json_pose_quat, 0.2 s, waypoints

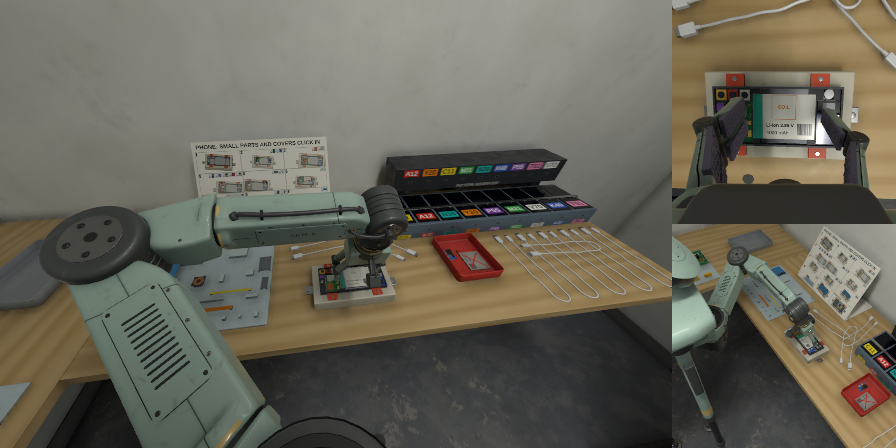R 625 -116 65, 34 5 -94, 0 -100 -5, 86. Base. Camera 241 -12 518, 78 -11 -62, -14 -99 0
{"arm": {"position": [0.625, -0.116, 0.065], "rotation": [0.027, -0.984, 0.003, -0.175], "gripper": 0.086}, "base": [0.000, 0.000, 0.000]}

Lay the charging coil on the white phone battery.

{"arm": {"position": [0.625, -0.115, 0.075], "rotation": [0.027, -0.985, 0.004, -0.171]}}
